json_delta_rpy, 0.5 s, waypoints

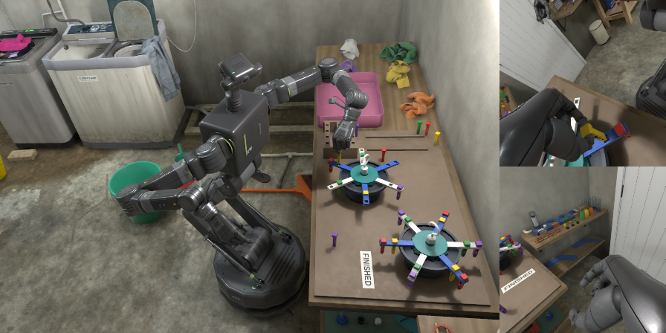R 301 -437 270, 44 48 -76, 75 -66 1, 23, tips 14 20 124, 15 74 125, 7 43 74, -10 41 66, -21 40 60. L 390 167 201, 0 -1 -100, 13 99 -1, 6, tips 15 -31 124, 15 -61 125, 7 -45 63, -10 -43 56, -22 -42 51. Base. Camera 862 -1132 1352, -44 61 -66, 86 50 -12

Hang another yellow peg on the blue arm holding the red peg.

{"right": {"position": {"x": 0.2, "y": 0.7, "z": 0.3}, "grip": 0.25, "thumb": {"thumb_x": 0.1, "thumb_y": -0.1, "thumb_z": 0.0}, "index": {"index_x": 0.0, "index_y": -0.2, "index_z": 0.0}, "middle": {"middle_x": 0.0, "middle_y": 0.1, "middle_z": 0.2}, "ring": {"ring_x": 0.0, "ring_y": 0.0, "ring_z": 0.1}, "little": {"little_x": -0.7, "little_y": 0.1, "little_z": -0.5}}, "left": {"position": {"x": 0.0, "y": 0.0, "z": -25.0}, "grip": 0.00, "thumb": {"thumb_x": 0.7, "thumb_y": -9.8, "thumb_z": -2.4}, "index": {"index_x": 2.0, "index_y": 10.6, "index_z": -3.5}, "middle": {"middle_x": 0.0, "middle_y": 0.5, "middle_z": 0.2}, "ring": {"ring_x": -0.3, "ring_y": 0.5, "ring_z": 0.1}, "little": {"little_x": 0.7, "little_y": 0.8, "little_z": 0.3}}}
